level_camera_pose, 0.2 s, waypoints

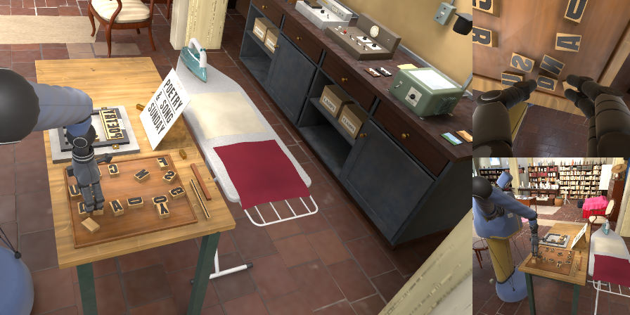R -303 977 849, 0 100 2, 59 1 -81, 53, tips 0 -38 176, 15 37 178, -15 37 178. Base. Camera 1917, 12 64 76, 98 -18 0
R424744462500600502559501419053t500500500i500500500m500500500 B500500500

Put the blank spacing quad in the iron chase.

R427746453500600500575500433053
